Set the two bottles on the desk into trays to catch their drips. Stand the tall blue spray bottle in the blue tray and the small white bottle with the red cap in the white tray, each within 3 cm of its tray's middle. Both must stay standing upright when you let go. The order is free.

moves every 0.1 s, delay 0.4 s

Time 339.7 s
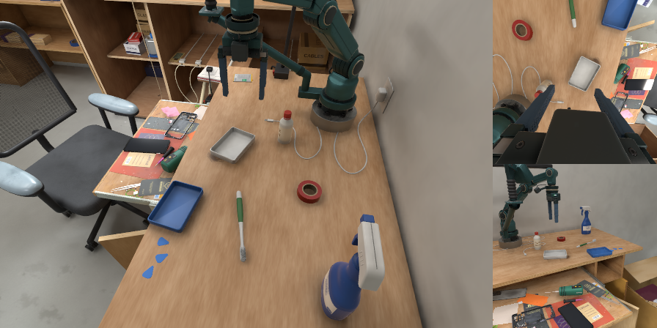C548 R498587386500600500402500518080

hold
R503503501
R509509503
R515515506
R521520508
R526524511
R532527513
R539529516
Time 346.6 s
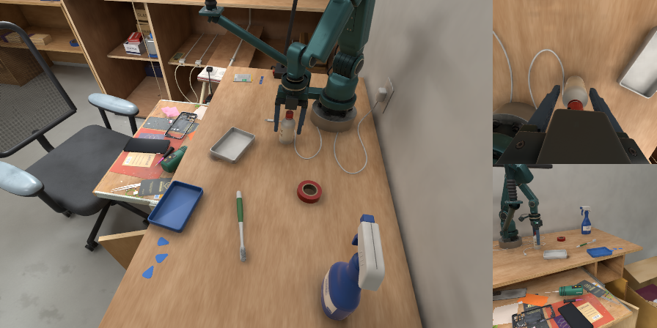C548 R531627399500600500402500518044

hold
R500489500
R500478500
R500469500
R500467500
R500476500
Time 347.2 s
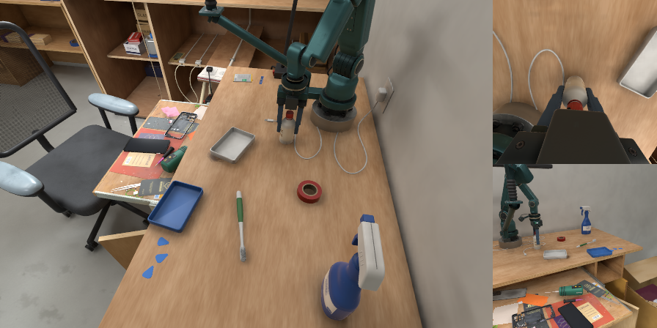C548 R531627399500600500402500518041

hold
hold
hold
hold
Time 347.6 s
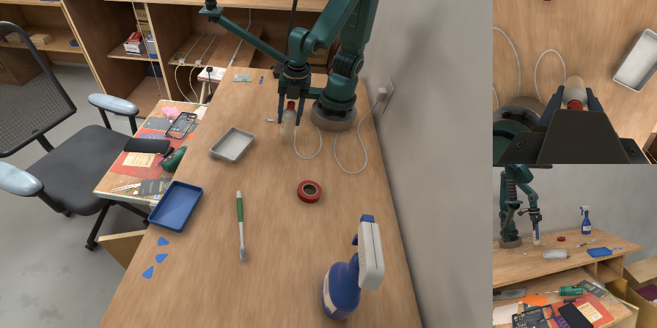C548 R531617398500600500402500518041

R487496498
R473492495
R456490492
R446492490
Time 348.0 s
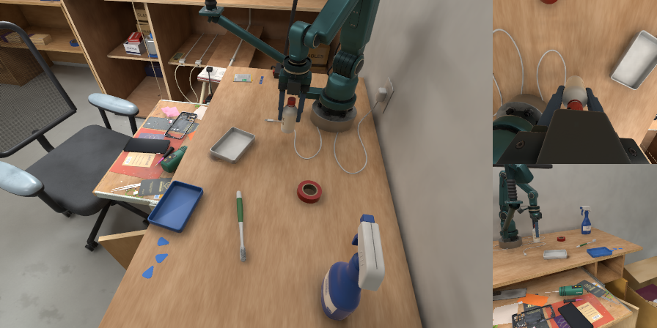C548 R531615399500600500402500518041

R439496489
R437499489
R437504489
R441508490
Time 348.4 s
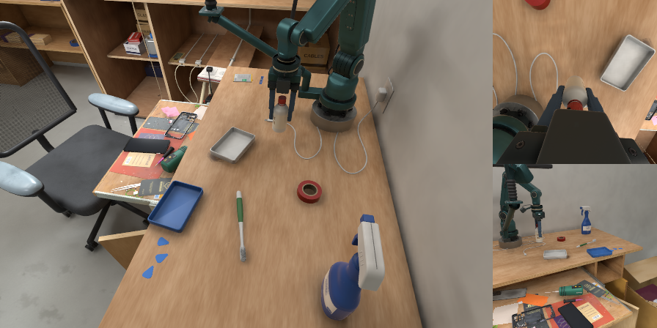C548 R522613397501600500402501518041

R450516491
R462523493
R476527495
R488528498
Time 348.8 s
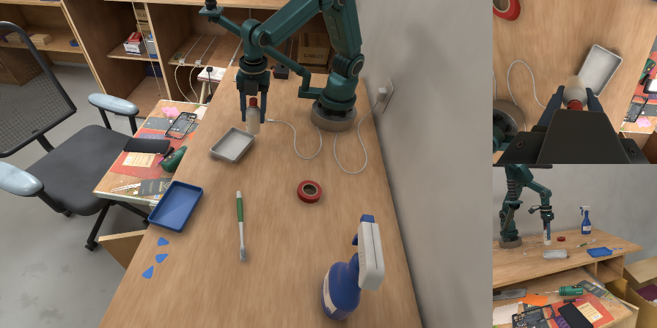C548 R502613393501600500402501518041

R495523499
R499517500
R500510499
hold
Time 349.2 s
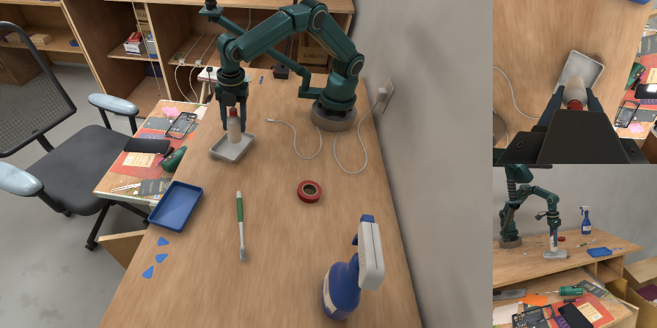C548 R490620391501600500402501518041

hold
R500500500
hold
hold
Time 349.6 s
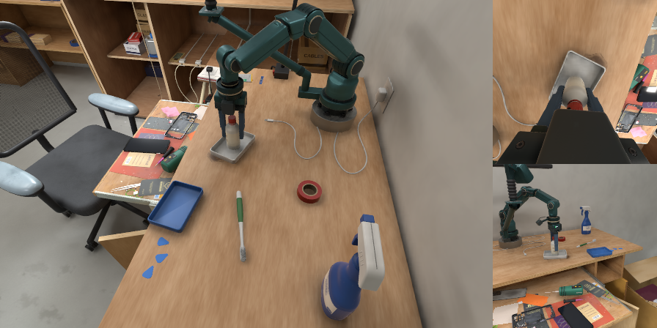C548 R489625391500600500402500518041

R500500500500500500539
hold
hold
hold
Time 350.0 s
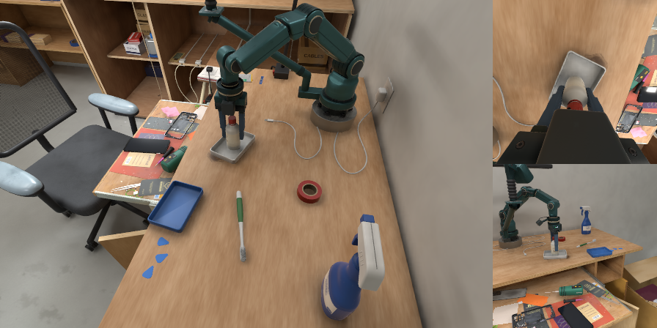C548 R489626391500600500402500518041

hold
hold
R499488491
R498476481499500501500
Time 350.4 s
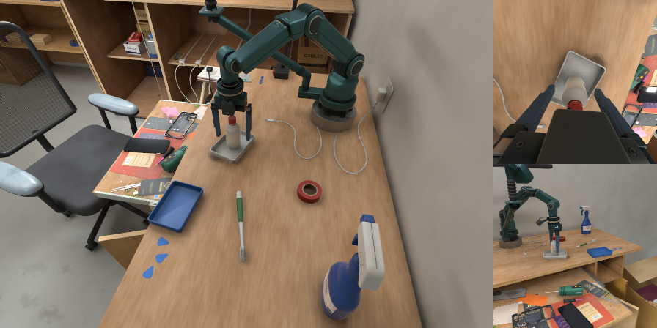C548 R489626391500600500402500518080

R500462467495500504500
R506456457490501506500
R517457449484501507500
R527462444480502507500
R536469443477502506500
R540473444476502507500
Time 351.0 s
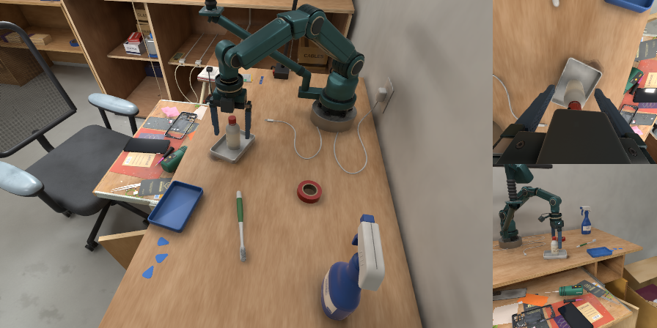C548 R489619386499600499402499518080

R542476446476502507500
R543477448476502507500
R542478449475501507500
R541478450475501507500
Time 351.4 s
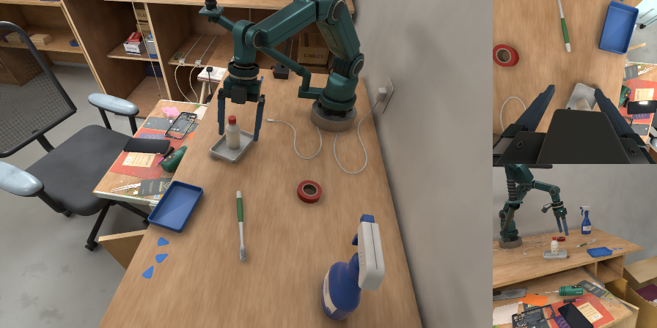C548 R496606369490597480402494520080

R540478451475500506500
R539478453475500506500
R539478454475499505500
R538477455475498505500
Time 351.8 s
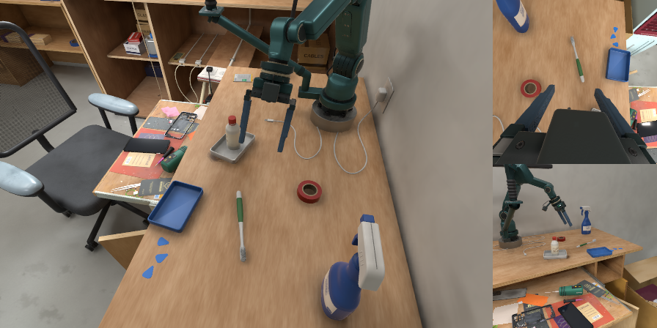C548 R510599351481587455403492524080

R537477456475497504500
R537478456475497504500
R537478456475496503500
R536478456475496503500
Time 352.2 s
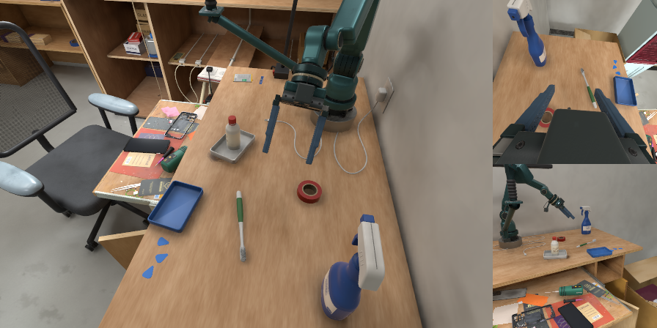C548 R522592335475570433404492527080

R534478455475495503500
R531480455475494503500
R524482454475494503500
R518484454475494503500
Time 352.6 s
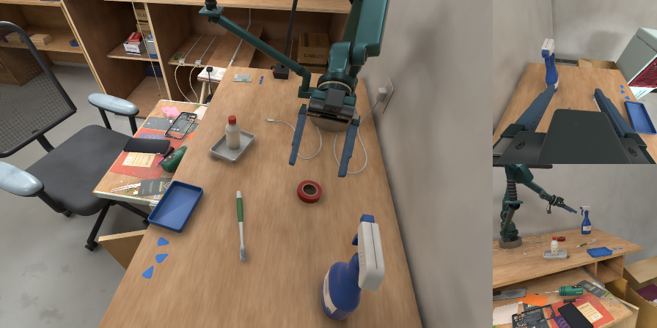C548 R533585321474547416404494527080

R511488458477495502500
R506492466481496502500
R502496478488498501500
R500498489494499501500
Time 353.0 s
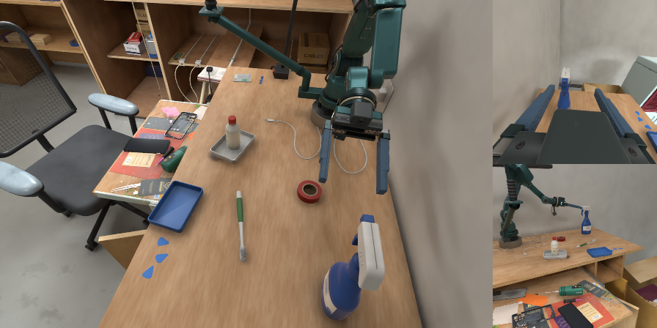C548 R543578306477521405403498523080

hold
R500500499
hold
hold
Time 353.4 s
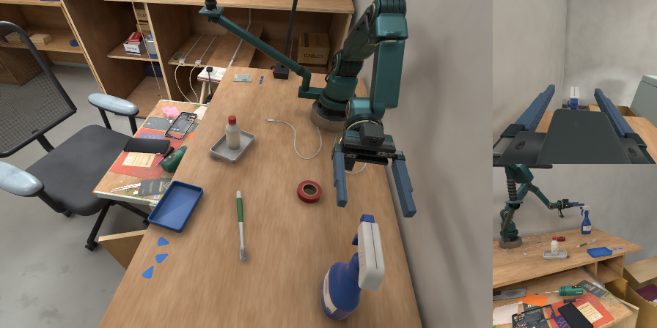C548 R546574294482498402402500518080

R498507488
R496513476
R493519464
R492521460
R493520463
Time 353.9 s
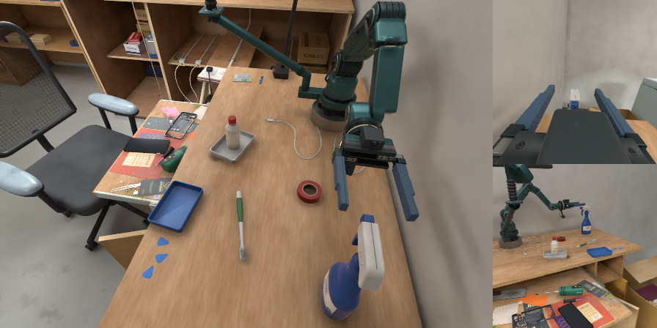C548 R546574293482497402402500518080

R495516470
R497510482
R498505491
hold
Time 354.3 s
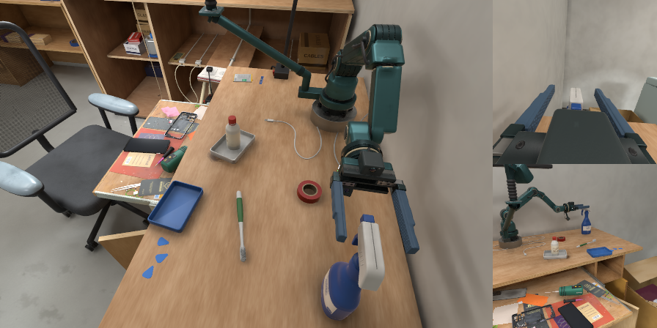C548 R544580282482496402402500518080

R499500499500499500460
R500500500500499500460
R500500500500500500460
R500500500500500500465
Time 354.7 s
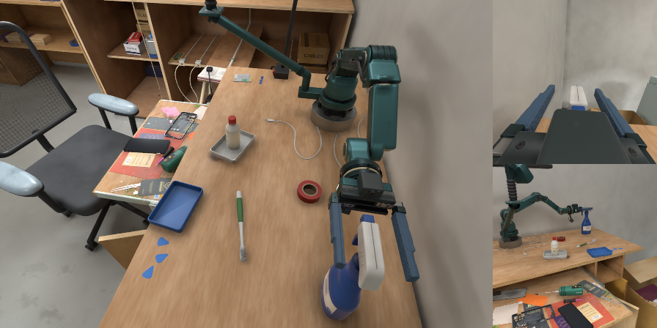C548 R543583276482497402402500518080

hold
hold
hold
hold
